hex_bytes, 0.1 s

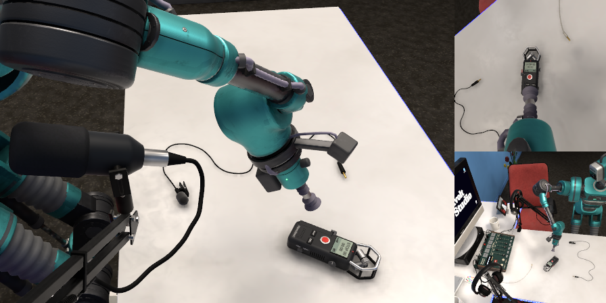R 123 505 453, 52 85 -6, -22 6 -97, 40. Camera 621, 1 67 74, 100 -1 0

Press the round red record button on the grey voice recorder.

7E980287F815808826000
